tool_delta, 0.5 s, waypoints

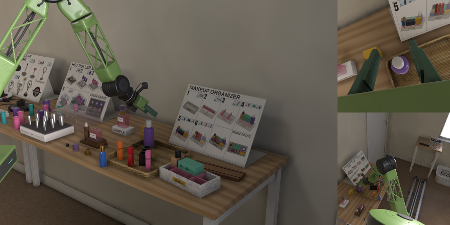R -80 576 1790, 58 64 50, 65 0 -76, 56. Base. Camera 745, 0 31 95, 100 0 0

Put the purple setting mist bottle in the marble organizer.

R464498530501500499500 B500500500
